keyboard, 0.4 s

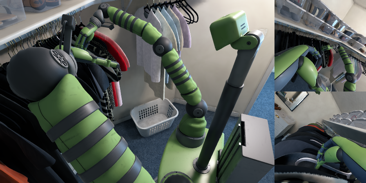R -323 440 861, -47 86 -18, -36 -38 -86, 15, tips 15 26 146, 23 56 144, 6 56 144. L -128 248 430, 47 53 70, 84 -2 -55, 118, tips 15 27 141, 23 -110 144, 6 -110 144. Camera 1948, -3 66 75, 100 5 0

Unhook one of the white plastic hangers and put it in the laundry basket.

R> x15 thumb 0 2 0 index 0 -7 0 middle 0 -6 0
